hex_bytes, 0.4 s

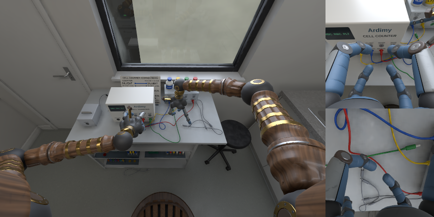R 112 828 646, 0 100 0, 77 0 64, 27, tips 0 -23 163, 146 0 158, 0 23 163, -141 0 162. L -167 680 479, 1 58 82, 71 -58 40, 56, tips 0 38 179, 38 0 179, 0 -38 179, -38 0 179. Base. Head 0 50. Camera 1745, 0 77 64, 100 0 0

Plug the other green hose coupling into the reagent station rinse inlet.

885801B2B7FA80A84ADD180080080080080080080080080081180080E8027FE805800800800B6A800800800800800800800800800800800800800800800800800
